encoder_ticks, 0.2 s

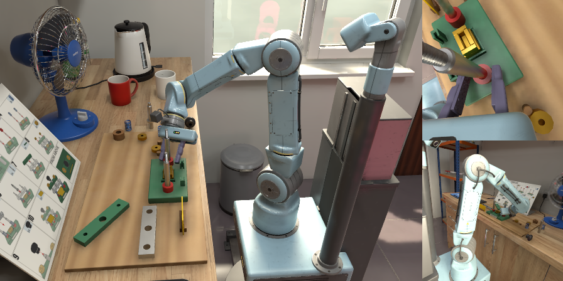R joints 42 0 22 126 33 81 36, 412 26 51, 26 73 -63, 94 -33 1, 34. Torso joints 327. Base. Camera 358 889 664, -8 -84 -54, -100 8 1
2530,2048,2293,3487,2425,2971,2459,34,327,0,0,2048

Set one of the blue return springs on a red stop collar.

2556,2033,2261,3468,2397,3011,2463,34,327,0,0,2048
